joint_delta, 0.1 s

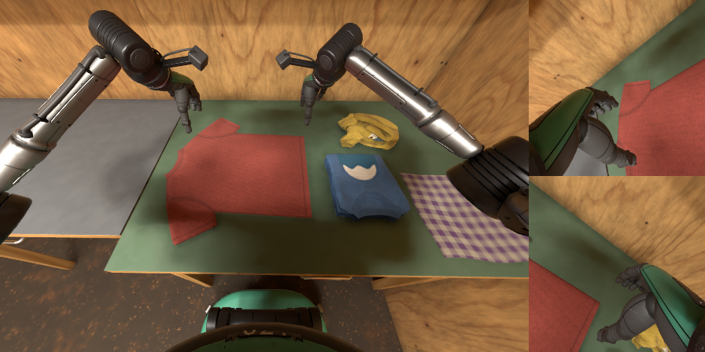R joints 78 32 -59 87 42 -83 48, 646 -129 930, 0 0 -100, 100 -5 0, 85, tips 15 -3 124, 21 96 126, 4 97 125, -12 97 122, -28 98 106. L joints 66 45 -43 108 46 -90 42, 576 195 959, 0 0 -100, -100 0 0, 84, tips 15 3 124, 21 -96 126, 4 -97 125, -12 -97 122, -28 -98 106. Torso joints 205. Base. Head 0 43. Camera 155 0 1244, 60 0 -80, 0 -100 0

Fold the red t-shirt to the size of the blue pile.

R497494497490494508500480t500512500i500489500m500488500r500488500l501492503 L522458483431480519478480t500488500i500511500m500512500r500512500l501510503 B500500500 E499500
